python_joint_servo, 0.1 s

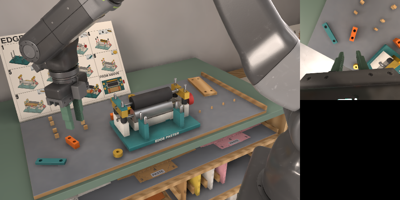R joints -13 46 78 0 56 7, 604 57 935, -1 -1 -100, 11 -99 0, 32. Torso joints 486. Base. Camera 122 483 1319, 44 -76 -48, -87 -49 -4
arm.servo_j([-0.226, 0.798, 1.368, -0.004, 0.980, 0.115])
arm.gripper.move(0.032)
torso.move(0.486)
base.move(0.000, 0.000, 0.000)

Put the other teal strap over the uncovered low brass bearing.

arm.servo_j([-0.286, 0.879, 1.321, 0.001, 0.941, -0.033])
arm.gripper.move(0.033)
